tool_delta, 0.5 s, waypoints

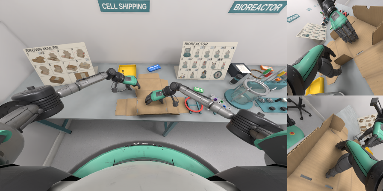R 83 625 359, -3 100 9, -100 -3 -5, 96, tips 15 -12 123, 21 106 124, 4 106 126, -13 107 122, -28 104 102. L -68 574 460, 16 97 18, -98 17 -7, 32, tips 15 -15 125, 15 -79 126, 6 -44 74, -10 -41 66, -22 -39 60. Base. Head 0 54. Camera 640, 0 82 57, 100 0 0

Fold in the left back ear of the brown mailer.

R502497512504501500500t502499500i500500500m497504500r500499500l501500500 L500501509500500500500t500500500i500500500m500500500r500500500l500500500 B500500500
